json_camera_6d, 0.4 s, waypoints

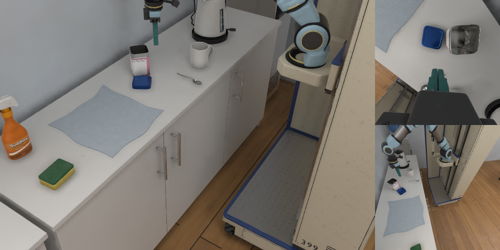R -124 -328 1587, -1 77 63, -11 -63 77, 0. Camera 934, 1 -77 -63
{"arm": {"position": [-0.124, -0.328, 1.587], "rotation": [-0.994, 0.065, -0.089, -0.110, -0.630, 0.768], "gripper": 0.000}}

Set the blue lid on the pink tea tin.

{"arm": {"position": [-0.139, -0.316, 1.572], "rotation": [-0.999, -0.033, 0.032, 0.045, -0.632, 0.773], "gripper": 0.050}}
